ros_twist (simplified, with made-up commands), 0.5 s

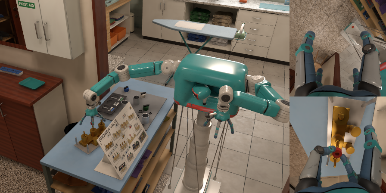R 387 -671 142, 0 0 -100, 78 63 0, 19, tips 0 -15 123, 80 0 120, 0 17 123, -79 0 120. L 396 140 390, 0 0 -100, 0 -100 0, 126, tips 0 73 123, 73 0 123, 0 -73 123, -73 0 123. Base. Camera 1620 229 1348, -77 -33 -55, -40 91 2

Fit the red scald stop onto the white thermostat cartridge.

right_twist: {linear: {x: -0.002, y: 0.001, z: -0.053}, angular: {x: -0.01, y: -0.01, z: 0.00}}
right_gripper: {position: 0.004}
right_thumb: {thumb_x: 0.000, thumb_y: 0.000, thumb_z: 0.000}
right_index: {index_x: 0.000, index_y: 0.000, index_z: 0.000}
right_middle: {middle_x: 0.000, middle_y: 0.000, middle_z: 0.000}
right_ring: {ring_x: 0.000, ring_y: 0.000, ring_z: 0.000}
left_twist: {linear: {x: 0.000, y: 0.000, z: 0.000}, angular: {x: 0.00, y: 0.00, z: 0.00}}
left_gripper: {position: 0.126}
left_thumb: {thumb_x: 0.000, thumb_y: 0.000, thumb_z: 0.000}
left_index: {index_x: 0.000, index_y: 0.000, index_z: 0.000}
left_middle: {middle_x: 0.000, middle_y: 0.000, middle_z: 0.000}
left_ring: {ring_x: 0.000, ring_y: 0.000, ring_z: 0.000}
cmd_vel: {linear: {x: 0.000, y: 0.000}, angular: {z: 0.000}}
